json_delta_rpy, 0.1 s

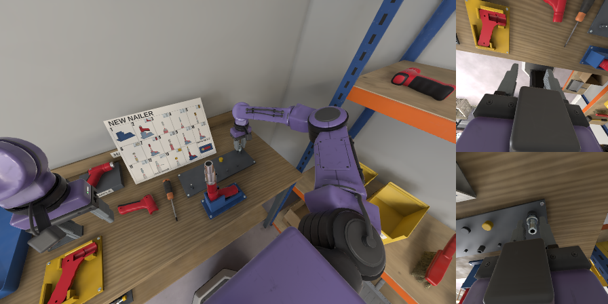R 566 -430 57, 0 0 -100, -9 -100 0, 31. L 399 142 252, 2 1 -100, -6 -100 -1, 56. Base. Head -34 46. Camera 117 -46 621, 57 -39 -72, -57 -82 0

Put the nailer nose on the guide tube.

{"right": {"position": {"x": 0.0, "y": -0.1, "z": -0.5}, "grip": 0.00}}
